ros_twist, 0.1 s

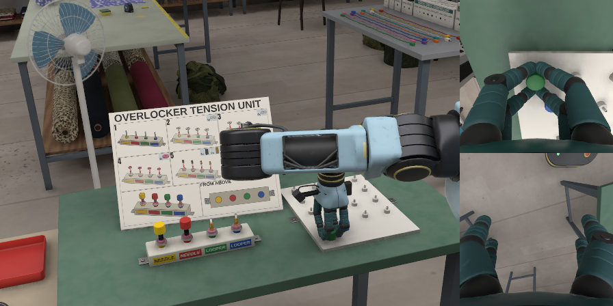R 361 -308 279, 0 0 -100, 0 100 0, 112, tips 19 -66 131, 19 66 131, -19 66 131, -19 -66 131. L 325 326 29, 0 -1 -100, 96 28 0, 0, tips 19 5 132, 19 -7 132, -19 -8 131, -19 5 132. Base. Camera -801 492 770, 90 5 -42, 3 -100 -5

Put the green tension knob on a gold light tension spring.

right_twist: {linear: {x: 0.000, y: 0.000, z: 0.000}, angular: {x: 0.00, y: 0.00, z: 0.00}}
right_gripper: {position: 0.112}
right_thumb: {thumb_x: 0.000, thumb_y: 0.000, thumb_z: 0.000}
right_index: {index_x: 0.000, index_y: 0.000, index_z: 0.000}
right_middle: {middle_x: 0.000, middle_y: 0.000, middle_z: 0.000}
right_ring: {ring_x: 0.000, ring_y: 0.000, ring_z: 0.000}
left_twist: {linear: {x: -0.002, y: 0.036, z: 0.125}, angular: {x: 0.00, y: 0.00, z: 0.00}}
left_gripper: {position: 0.000}
left_thumb: {thumb_x: 0.000, thumb_y: 0.000, thumb_z: 0.000}
left_index: {index_x: 0.000, index_y: 0.012, index_z: -0.006}
left_middle: {middle_x: 0.000, middle_y: 0.015, middle_z: -0.006}
left_ring: {ring_x: 0.000, ring_y: -0.015, ring_z: -0.010}
cmd_vel: {linear: {x: 0.000, y: 0.000}, angular: {z: 0.00}}
